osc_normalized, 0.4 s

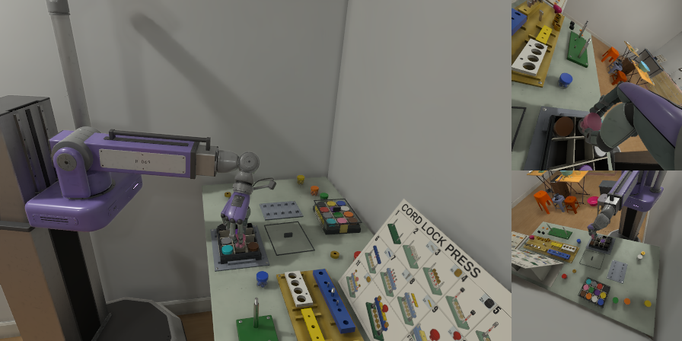R 556 -35 889, 0 0 -100, -21 -98 0, 28, tips 15 23 122, 24 65 123, 7 67 123, -8 28 65, -17 31 57. Base. Camera 712 -907 1539, -11 90 -43, 99 13 1

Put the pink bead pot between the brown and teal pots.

[0.000, -0.005, -0.183, 0.000, 0.000, 0.000, 0.71, 0.000, 0.000, 0.000, 0.000, 0.000, 0.000, 0.000, 0.000, 0.000, 0.000, 0.000, 0.000, 0.000, 0.000, 0.000, 0.000, 0.000, 0.000]
